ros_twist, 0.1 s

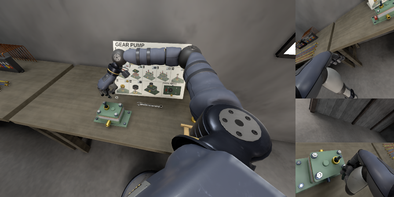R 546 -161 992, 1 0 -100, 15 99 0, 0, tips 21 44 80, 18 48 124, 6 43 74, -10 40 66, -22 38 59. L 400 399 1093, 0 0 -100, -87 50 0, 96, tips 15 12 123, 21 -106 124, 4 -106 125, -13 -107 122, -28 -104 102. Base. Head -42 48. Camera 109 -52 1418, 50 -45 -74, -67 -74 0

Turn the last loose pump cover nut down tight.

right_twist: {linear: {x: -0.079, y: -0.060, z: -0.028}, angular: {x: -0.05, y: 0.01, z: -0.57}}
right_gripper: {position: 0.000}
right_thumb: {thumb_x: 0.000, thumb_y: 0.000, thumb_z: 0.000}
right_index: {index_x: 0.000, index_y: 0.000, index_z: 0.000}
right_middle: {middle_x: 0.000, middle_y: 0.000, middle_z: 0.000}
right_ring: {ring_x: 0.000, ring_y: 0.000, ring_z: 0.000}
right_little: {little_x: 0.000, little_y: 0.000, little_z: 0.000}
left_twist: {linear: {x: 0.000, y: 0.000, z: 0.000}, angular: {x: 0.00, y: 0.00, z: 0.00}}
left_gripper: {position: 0.096}
left_thumb: {thumb_x: 0.000, thumb_y: 0.000, thumb_z: 0.000}
left_index: {index_x: 0.000, index_y: 0.000, index_z: 0.000}
left_middle: {middle_x: 0.000, middle_y: 0.000, middle_z: 0.000}
left_ring: {ring_x: 0.000, ring_y: 0.000, ring_z: 0.000}
left_little: {little_x: 0.000, little_y: 0.000, little_z: 0.000}
cmd_vel: {linear: {x: 0.000, y: 0.000}, angular: {z: 0.00}}
head: {pan: 0.00, tilt: 0.00}
